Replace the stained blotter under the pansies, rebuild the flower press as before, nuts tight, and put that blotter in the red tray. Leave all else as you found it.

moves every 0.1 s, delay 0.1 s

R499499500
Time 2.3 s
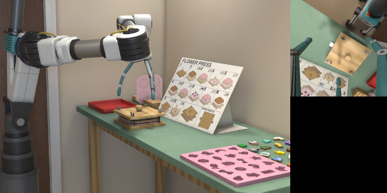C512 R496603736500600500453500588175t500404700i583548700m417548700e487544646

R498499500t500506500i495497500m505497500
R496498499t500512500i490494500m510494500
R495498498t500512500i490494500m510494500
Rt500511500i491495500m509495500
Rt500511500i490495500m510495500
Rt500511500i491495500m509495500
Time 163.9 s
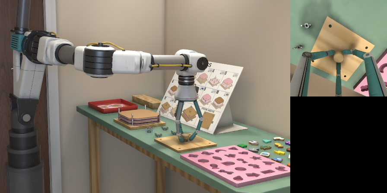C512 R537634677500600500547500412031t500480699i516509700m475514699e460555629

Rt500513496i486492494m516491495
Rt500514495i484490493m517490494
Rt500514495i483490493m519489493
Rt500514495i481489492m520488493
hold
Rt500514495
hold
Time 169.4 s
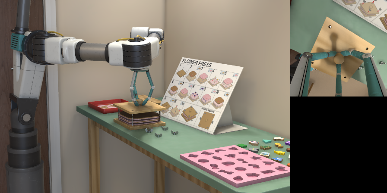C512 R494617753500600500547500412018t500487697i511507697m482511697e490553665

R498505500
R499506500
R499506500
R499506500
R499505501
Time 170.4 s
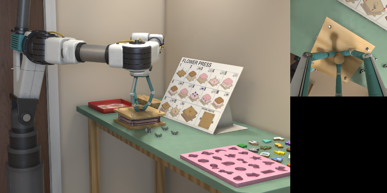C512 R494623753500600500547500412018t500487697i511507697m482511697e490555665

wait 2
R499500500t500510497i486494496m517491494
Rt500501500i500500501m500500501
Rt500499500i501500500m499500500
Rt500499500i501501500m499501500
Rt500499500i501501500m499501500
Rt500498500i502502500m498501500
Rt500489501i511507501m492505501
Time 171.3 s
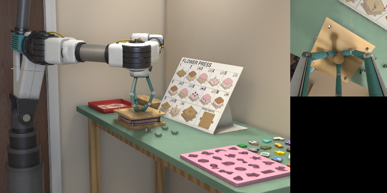C512 R494623753500600500547500412023t500485697i513507697m480512697e490555665

Rt500485502i514508502m490506502
Rt500485502i515508502m489506502
Rt500488502i511506502m491505502
R499498501t500495501i505503501m497501502
R499492501t500501501i499500501m502499501
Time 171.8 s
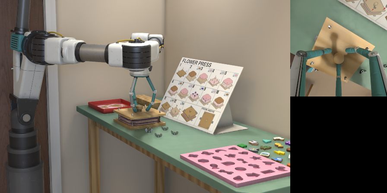C512 R494623753500600500547500412053t500468699i528516699m470517699e490554665

R498487501t500503500i497498500
R498483500t500503500i497498500m505497500
R498485500t500508498i491495498m510494498
Rt500501500i499500500m502499500
hold
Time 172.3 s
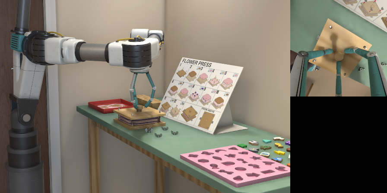C512 R494618753500600500547500412038t500475699i522513698m478513699e490553665

Ri504502501
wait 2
Rt500496501i503502501m497502501
Rt500480504i517510504m483510504
Rt500457504i537521504m463521504
Rt500450500i548528499m452528499
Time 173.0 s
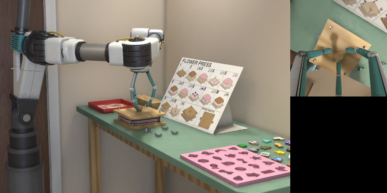C512 R494618753500600500547500412073t500456703i537521703m463521703e490553665

Rt500457495i539522495m461522495
hold
hold
Ri502501500
hold
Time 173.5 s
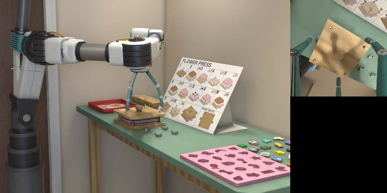C512 R494618753500600500547500412175t500404699i584548699m417548699e490553665

R499494499500501500500t500506500i494497500m505497500
R499487497500502500500t500512500i489494500m510494500
R502484489500506500500t500512500i490494500m511494500
R505488476500512500500t500512500i490494500m510494500
R508494463500517500500t500512500i490494500m511494500
R510498454500521500500t500512500i490494500m511494500
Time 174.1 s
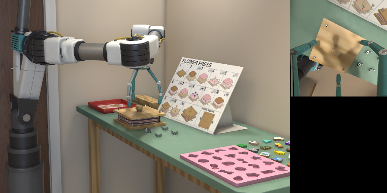C512 R495614747500600500536500407140t500424699i567538700m434538699e487552659

R511499451499523500500t500512500i490494500m511494500
R511499450499524500500t500512500i490494500m511494500
R511499450499524500500t500512500i490494500m511494500
R511499450500524500500t500512500i490494500m511494500
R510505455500521500500t500512500i490494500m510494500
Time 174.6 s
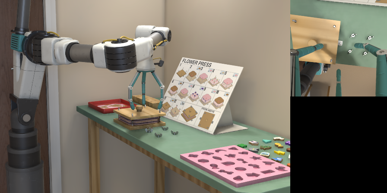C512 R500614725500600500503500400100t500444699i550529700m452528699e474553641

R508515464500517499500t500512500i489494500m510494500
R505526477499511499500t500512493i489494500m510494494
R502534489t500512482i489494489m510494484
R500538497t500512472i489494478m510494474
R499540500t500511477i490495471m510494476
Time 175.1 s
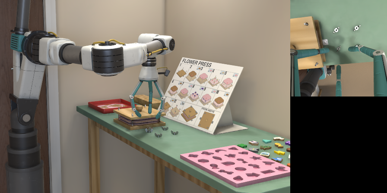C512 R503625715500600500486500401056t500466680i530517687m471517682e467555634

R498538500500500500500t500511488i492496480m509495486
R498534500t500509497i492495491m507496495e499502499
R499524501t500503500i498499498m502499499
R499513501t500502500i496498500m502499500
Rt500503498i497498498m503498498
